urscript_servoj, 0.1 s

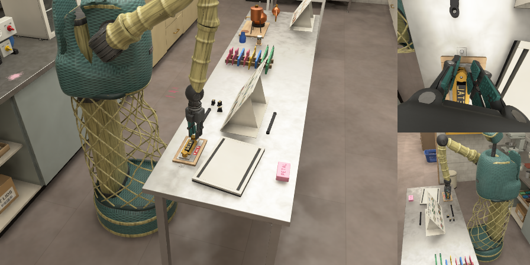R joints 126 -2 -4 136 -25 11 -42, 466 -236 55, 0 1 -100, 92 -40 0, 25. Torso joints 761. Base. Camera 734 -1676 1149, -14 79 -60, 99 17 -1
servoj([2.1969, -0.0391, -0.0622, 2.3726, -0.4356, 0.1958, -0.7396])
rq_move(198)
set_torso([0.761])
set_base([0.000, 0.000, 0.0000])

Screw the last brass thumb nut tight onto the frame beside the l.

servoj([2.1988, -0.0087, -0.0525, 2.3608, -0.3216, 0.1749, -0.6256])
rq_move(223)
set_base([0.000, 0.000, -0.0002])
